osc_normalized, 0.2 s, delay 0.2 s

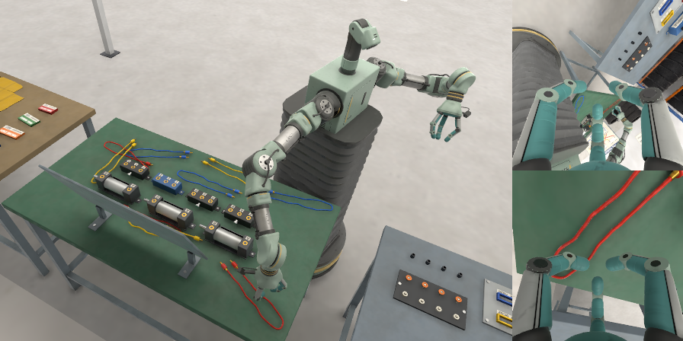R 264 -736 53, 0 1 -100, -11 99 0, 27, tips 0 -22 133, 19 11 132, -19 11 132. L 431 152 327, 19 -51 -84, 96 -10 27, 40, tips 0 28 147, 24 -14 147, -24 -14 147. Base. Camera 567 -1232 1234, -43 55 -71, 75 66 6

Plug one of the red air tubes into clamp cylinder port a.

[-0.001, -0.002, -0.100, 0.000, 0.000, 0.000, 0.62, 0.000, 0.000, 0.000, 0.000, 0.000, 0.000, 0.000, 0.000, 0.000, 0.000, 0.000, 0.000, 0.000, 0.000, 0.000, 0.43, 0.000, 0.000, 0.000, 0.000, 0.000, 0.000, 0.000, 0.000, 0.000, 0.000, 0.000, 0.000]
